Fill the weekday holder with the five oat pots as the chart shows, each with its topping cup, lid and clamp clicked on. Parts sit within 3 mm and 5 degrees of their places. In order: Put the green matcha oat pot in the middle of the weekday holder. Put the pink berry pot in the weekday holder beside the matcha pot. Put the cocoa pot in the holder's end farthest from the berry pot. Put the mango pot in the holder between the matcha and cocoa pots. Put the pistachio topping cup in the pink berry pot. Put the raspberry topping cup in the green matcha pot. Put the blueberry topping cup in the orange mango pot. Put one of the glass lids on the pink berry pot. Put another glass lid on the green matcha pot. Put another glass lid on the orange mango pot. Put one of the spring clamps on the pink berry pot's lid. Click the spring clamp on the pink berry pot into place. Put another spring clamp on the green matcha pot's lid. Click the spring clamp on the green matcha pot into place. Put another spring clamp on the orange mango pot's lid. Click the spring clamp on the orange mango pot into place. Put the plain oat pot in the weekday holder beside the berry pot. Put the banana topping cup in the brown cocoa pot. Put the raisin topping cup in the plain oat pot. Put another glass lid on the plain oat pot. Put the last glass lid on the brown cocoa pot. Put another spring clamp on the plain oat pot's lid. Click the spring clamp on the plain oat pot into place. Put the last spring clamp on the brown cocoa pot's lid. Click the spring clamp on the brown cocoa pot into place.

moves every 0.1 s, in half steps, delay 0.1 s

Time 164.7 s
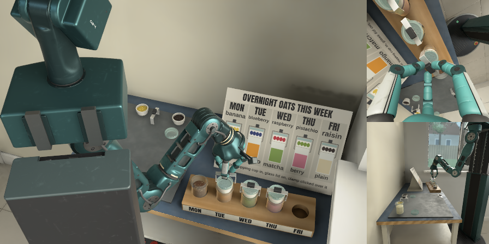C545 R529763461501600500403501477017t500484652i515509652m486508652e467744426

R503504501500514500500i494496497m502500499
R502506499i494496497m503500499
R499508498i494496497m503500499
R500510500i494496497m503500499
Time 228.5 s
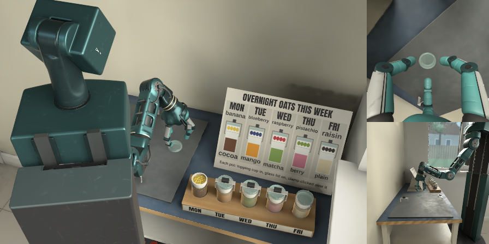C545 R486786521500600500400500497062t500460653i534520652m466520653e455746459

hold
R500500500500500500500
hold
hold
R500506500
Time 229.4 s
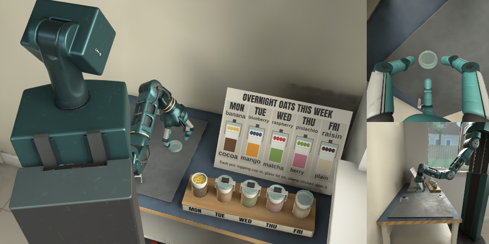C545 R485792522500600500400500497063t500460653i535520652m465520653e454747459

R500542500t500503500i498499500m503498500
R500532500t500505500i496498500m505497500
R500520500t500505500
Rt500505500i496498500m505497500
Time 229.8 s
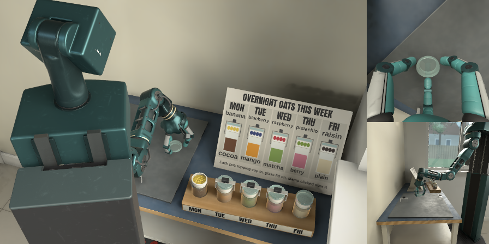C545 R486799522500600500400500497055t500464653i532518652m469518653e454748458

R500502500t500505500i496498500m504498500
Ri496498500
Rt500503499i497498499m504498498
Rt500506498i493496498m509495497
Rt500509496i489494496m512493495
R499498498t500509497
R503488495
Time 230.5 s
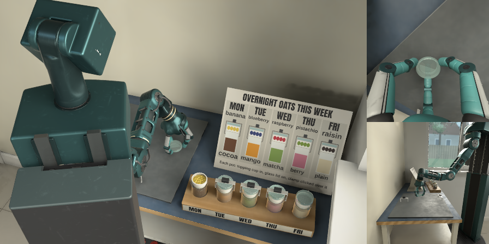C545 R486800522500600500400500497049t500468652i529517652m472516652e454748457

R504474488
R513456468
R522446444500498500500
R529442427500496500500
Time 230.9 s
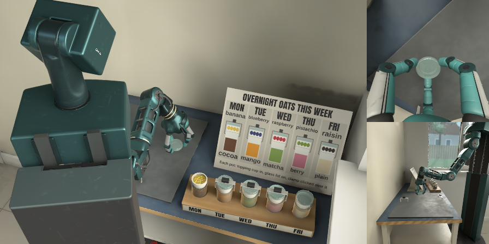C545 R487793517500600500400500496048t500468652i529517652m472516652e455750453

R532446418498494501500
R535450413498492501500
R534454411498492501500
R533456409498490501500
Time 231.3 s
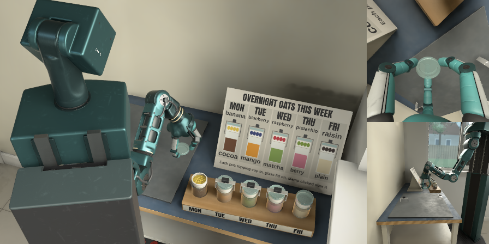C545 R494781500500600500400500492048t500468652i529517652m472516652e457755442

R535458408498490501500
R537460408498492501500
R537466408498492501500
R535478413500494500500
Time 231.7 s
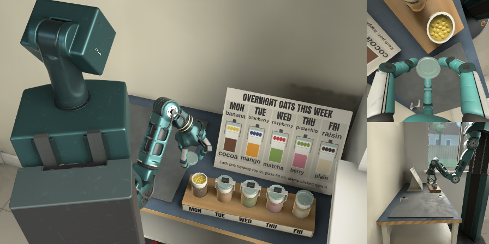C545 R502772480500600500401500485048t500468652i529517652m472516652e459758433

R529492423500496500500
R519508449
R509518476
R503514491
